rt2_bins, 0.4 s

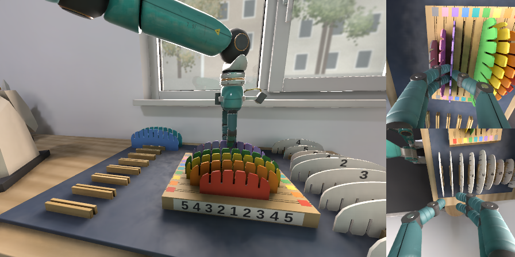R 398 -304 264, 7 1 -100, 100 1 7, 19, tips 0 -19 145, 12 18 147, -12 18 147. L 569 -6 107, 7 -2 -100, -100 -4 -7, 0, tips 0 10 145, 12 -7 147, -12 -7 147. Base. Head 12 12. Camera 189 19 220, 96 20 -21, 21 -98 0

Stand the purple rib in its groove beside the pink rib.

0 128 128 128 128 128 128 215 128 128 128 128 128 128 128 128 128 128 128 128 128 128 128 247 128 129 128 128 127 128 128 126 129 128 128 128 128 128
